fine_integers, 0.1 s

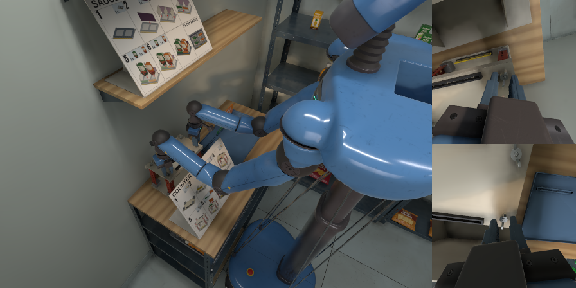R 600 -32 1046, 0 0 -100, 30 -95 0, 23. L 605 201 1040, 0 1 -100, 44 90 0, 23. Base. Camera 53 691 1984, 35 -59 -73, -85 -53 2
59955,-3152,104646,-31039,-4772,-11,2300,60511,20095,103965,-7147,-30540,-72,2300,0,0,0

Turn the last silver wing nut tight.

59935,-3129,104598,-29173,-11614,-5,2300,60518,20149,103121,-8390,-30261,-78,1200,-7,5,4
